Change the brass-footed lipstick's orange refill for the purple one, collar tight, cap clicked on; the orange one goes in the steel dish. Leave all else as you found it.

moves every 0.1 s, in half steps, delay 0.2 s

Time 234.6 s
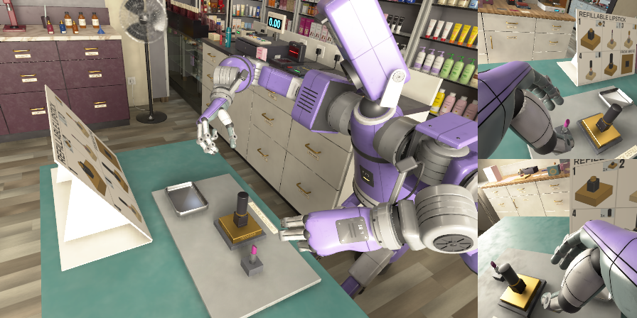C532 R498598425542570442419500442044t515518624i524576625m507577625r490541566e521578538 L536594351478571567595500531046t515484624i524423626m507423625r490460566e642583324

R503500497
hold
hold
R500500497i500499500m500499500 L497502503t500499500i500501500
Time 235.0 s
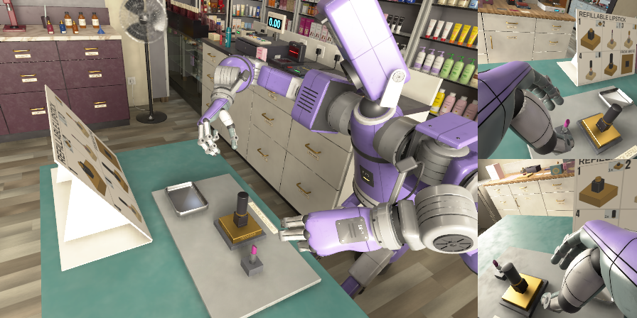C532 R499598424542571443420500441044t515518624i524576625m507577625r490541566e520578537 L536594351478571567595500531046t515484624i524423626m507423625r490460566e642583324

R505506480t500503500i500498500m500498500r500500499 L488514519500496500500m500501500
R514514458500502500500t500501500i500499500m500499500 L476530538500492500500
R521524433500506500500 L464546557500488500500
R526528415500508500500 L453554571500486500500
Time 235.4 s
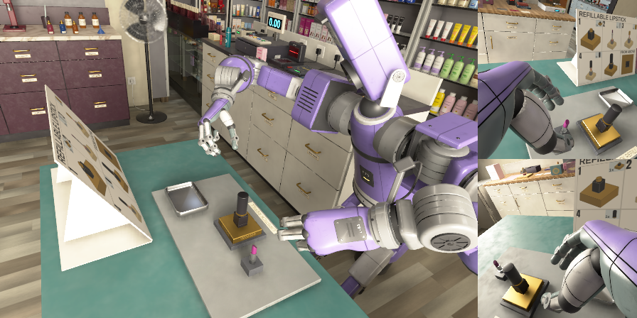C532 R499598423542571443420500441043t515518624i524575625m507576625r490541566e519577536 L535595353477571567595500532045t515483624i524424626m507423625r490460566e641584324

R529532410500508500500e452494425 L449560578500486500500
R532534412499506501500e454504420 L448560583500486500500
R528536428499506501500 L451558580500484500500
R526536442 L453558577500486500500e419528502
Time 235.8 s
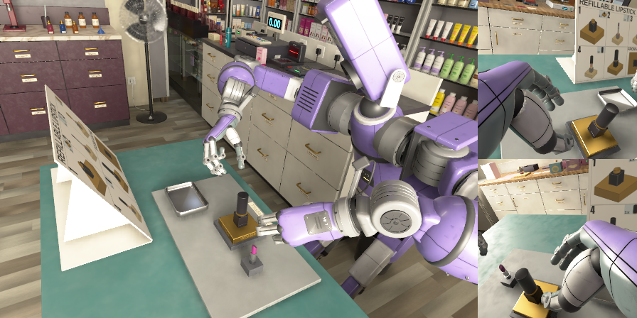C532 R504604406540571442417501444042t515519624i524575625m507575625r490541566e510575523 L526606367472571565592499540044t515483624i524424626m507424625r490460566e633587322

R522534458 L459554568500488503500
R516530471e489500468 L465550558
R511520485 L473544543500496500500
L481534529
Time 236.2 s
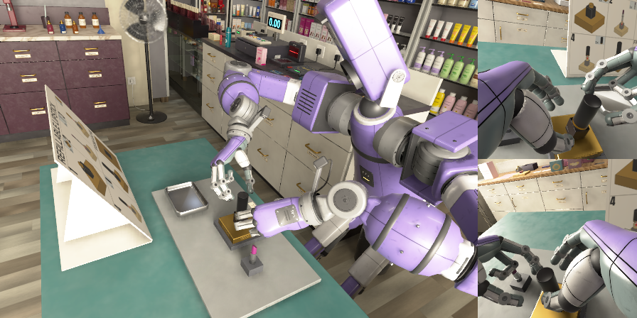C532 R509611393538571440416500446042t515519624i524575625m507575625r490541566e504577511 L516618383466571562587500549044t515483624i524424626m507424625r490460566e617593322

L489520517
hold
hold
hold
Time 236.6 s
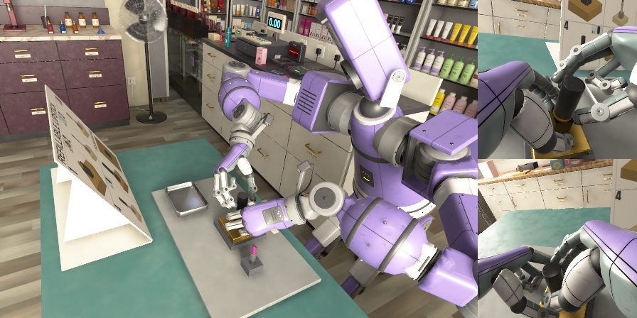C532 R511613391538571440416500446042t515519624i524575625m507575625r490541566e503577508 L512626390465571561587500550044t515483624i524424626m507424625r490460566e608599325

hold
Rt500502500i500497500m500497500 L501500499t500498500i500503500m500503500
R497500500501502499500t500507500i500491500m500492500 Lt500492500i500509500m500508500
Rt500511500i500488500m500488500 Lt500489500i500513500m500512500
R500500500500500500500t500510500i500489500m500489500 Lt500489500i500508500m500511500
Rt500508501i500494500m500495500 Lt500492500i500506500m500505500
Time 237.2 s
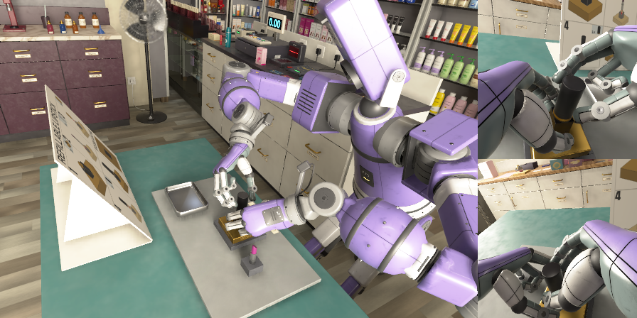C532 R511613391538571440415500447036t515521624i524572626m507572625r490541566e503576508 L512626390465571561586500550038t515481624i524427626m507427625r490460566e609599325

Rt500504499i499496499m500497499 L500500500t500502500i500503499m500501499
Rt502520493i498489496m499491495r500500498 Lt501487496i499510497m499508497r500500499
Rt504532486i497482493m499484492r500500497 Lt503473490i498516495m499515494r500500497
Rt503528488i498484494m499486494r500500497 L501502501t504466485i497519493m499518492
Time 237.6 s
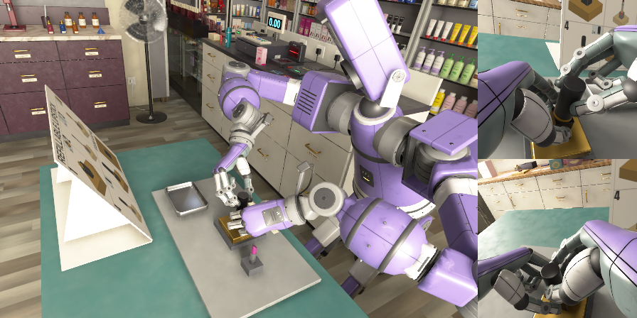C532 R510613392538571440415500447021t515528625i524564626m507564626r490541566e503576508 L512625389465571561586500550024t515473624i524435626m507434625r490460566e609599325

Rt504530488i497482494m499485494r500500497 Lr500500497
R500494500r500500497 L501502501t503467486i497519493r500500497
R500486500t503528489 Lt503470488m499517493
R500472500t503526490i498484494m500487494r500501497 L500502500t503472489i497517494m499515494r500500497
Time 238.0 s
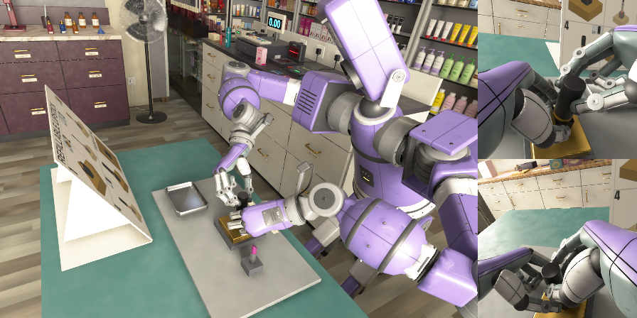C532 R511613391538571440415500447018t515530624i524563626m506563625r490541562e503576508 L512626389465571561586500550020t516471624i524436626m507436625r490460562e609599325

R500460500t503524492i498486495m500489496 Lt502475491i497516495m499514495
R500448500t503522493i498487495m500490496r500501497 Lt502477492i497514495m499512495r500499497
R500442500t503520494i498488496 Lt501479493i497513496
R500446500t503519494i498489496m500491496r500501498 Lt501481494m499511496r500499498
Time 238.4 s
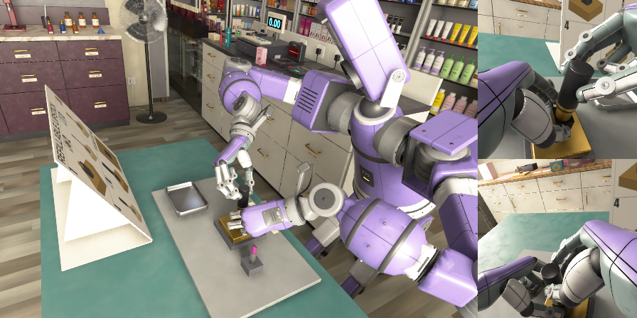C532 R511607391538571440415500447018t515529624i524562626m506562625r490542558e504573508 L512626389465571561586500550020t516471624i525436626m507436625r490459559e609599325

R500458500t502518494i498490497m500492497 Li498512496m499510496r500499498
R500476500m499493497r500501499 Lt501481494
Rt502520494i498489497m499492497 Lr500499499
hold
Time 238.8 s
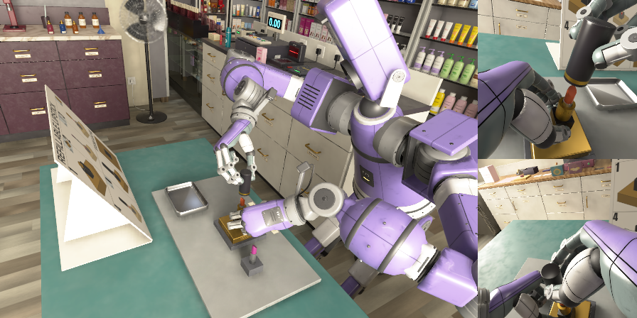C532 R511597391538571440415500447019t515528624i524562626m507562625r490543556e505567509 L512626389465571561586500550021t516471624i524436626m507436625r490458556e609599325

Rt502521493i498488496m500491496 Lt502478493i498513496m499512496
R500500503 Lt501483495i498510497m499509497
R492502520t502520494m500492497e504514523 Lt500494499i499503499m500503499
R486504542 Lt500501500i500499500m500499500
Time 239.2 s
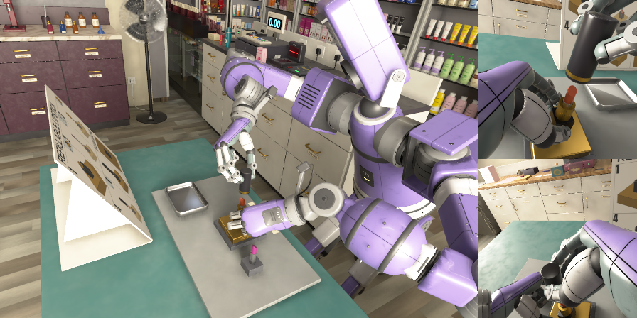C532 R511597391538571440415500447019t515528624i524562626m506562625r490543556e505566509 L512626389465571561586500550020t516472624i524436626m507436625r490457556e609599325

R476508567501500501500 Lt500501500i500499500m500499500
R469510583503500503500 Lt500502500i500498500m500498500
R467514592 Lt500502500i500498500m500498500
R467520589501498501500 L501496499t500505500i500494500m500495500r500501502
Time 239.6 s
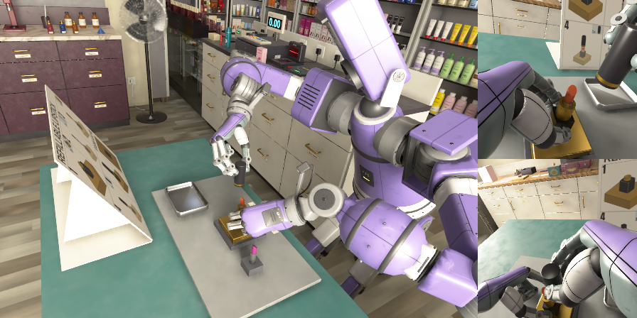C532 R507598402537572441415500447019t515528624i524562626m507562625r490543556e508569517 L512626389465571561587500550024t516473624i524434626m507434626r490457556e609599325

R473542576503500503500 L508478488t500504500r500501505
R480564557t503519494i498490496m499492497 L513454477499500501500r500501505
R487586534e517538529 L517438470496506502500i500499499r500501506
R495592514e506534511 L516436471492512500500r500501505
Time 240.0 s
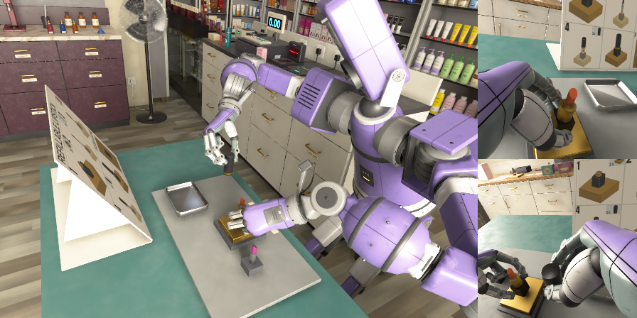C532 R501604419536573442415499447019t515528624i524562626m507562625r490543556e517574534 L513623388465571561586500550034t516478624i524429626m507429626r490458559e610598324

R499586501t503521493i499488496 L509450478486520501500r500501504
R500572500t503523492i499487496m499491496 L504466487482528502500
R500548500t503524492i498487496m499490496 L501478493479532502500r500500501
R500528500 L498482496476536502500r500500501
